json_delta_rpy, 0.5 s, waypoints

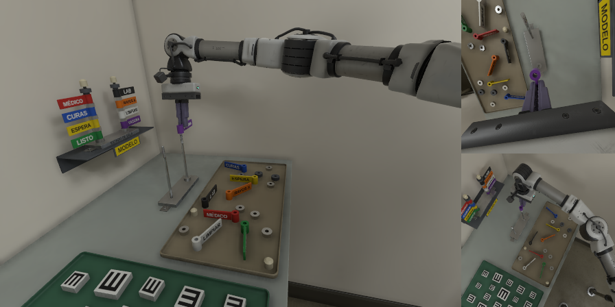R 900 151 206, -10 13 -99, 81 59 -1, 4. Camera 256 467 381, 73 -57 -38, -63 -78 -5

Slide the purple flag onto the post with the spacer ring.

{"arm": {"position": {"x": 0.6, "y": -0.3, "z": -9.6}, "rotation": {"roll": 0.0, "pitch": 0.1, "yaw": -0.7}, "grip": 0.00}}
